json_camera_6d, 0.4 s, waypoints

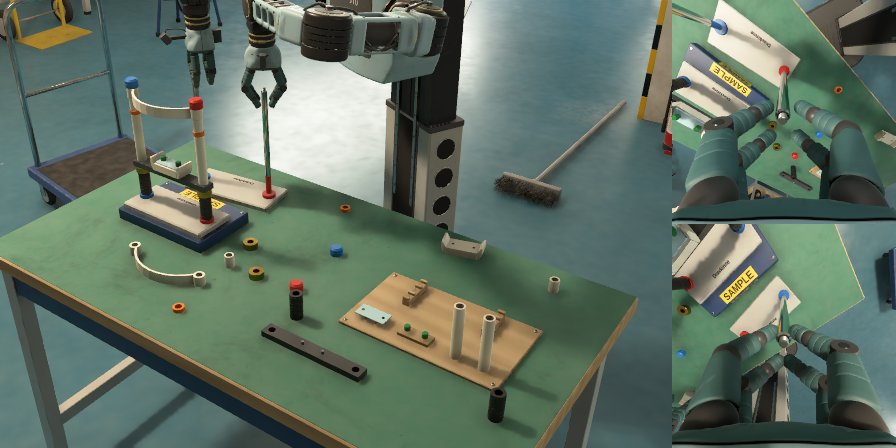R -326 -353 2025, 0 85 52, -31 -50 81, 9, tips 18 -13 131, 19 12 130, -19 6 128, -19 -7 129. L -166 -290 1924, 0 85 52, 100 -4 7, 20, tips 19 18 131, 19 -18 131, -19 -16 130, -19 16 131. Base. Camera 1787, 0 -85 -52
{"right": {"position": [-0.326, -0.353, 2.025], "rotation": [-0.951, 0.160, -0.264, -0.309, -0.499, 0.809], "gripper": 0.009, "thumb": [0.018, -0.013, 0.131], "index": [0.019, 0.012, 0.130], "middle": [-0.019, 0.006, 0.128], "ring": [-0.019, -0.007, 0.129]}, "left": {"position": [-0.166, -0.290, 1.924], "rotation": [-0.077, -0.521, 0.850, 0.997, -0.036, 0.068], "gripper": 0.020, "thumb": [0.019, 0.018, 0.131], "index": [0.019, -0.018, 0.131], "middle": [-0.019, -0.016, 0.130], "ring": [-0.019, 0.016, 0.131]}, "base": [0.000, 0.000, 0.000]}

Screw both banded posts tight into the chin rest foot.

{"right": {"position": [-0.327, -0.353, 2.025], "rotation": [-0.951, 0.160, -0.264, -0.308, -0.500, 0.810], "gripper": 0.000, "thumb": [0.019, -0.007, 0.129], "index": [0.018, 0.004, 0.127], "middle": [-0.019, 0.003, 0.127], "ring": [-0.019, -0.003, 0.127]}, "left": {"position": [-0.153, -0.295, 1.929], "rotation": [-0.781, -0.324, 0.533, 0.624, -0.407, 0.667], "gripper": 0.021, "thumb": [0.019, 0.019, 0.131], "index": [0.019, -0.018, 0.131], "middle": [-0.019, -0.018, 0.131], "ring": [-0.019, 0.017, 0.131]}, "base": [0.000, 0.000, 0.000]}
